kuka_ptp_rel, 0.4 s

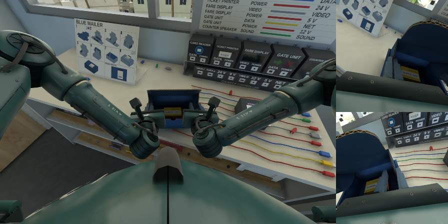R joints 88 28 -126 128 0 -97 126, 464 -108 866, 94 -3 -35, -5 -100 -6, 24. L joints 94 13 -131 124 12 -100 137, 461 71 867, 94 5 -34, 8 -100 7, 2. Torso joints 331. Base. Head 0 50. Camera 106 0 1255, 64 0 -77, 0 -100 0

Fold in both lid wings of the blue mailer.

R: PTP_REL {A1 1.03, A2 1.36, A3 1.38, A4 4.17, A5 2.13, A6 -1.84, A7 -1.33}
R: GRIP(23.8)
L: GRIP(0.0)
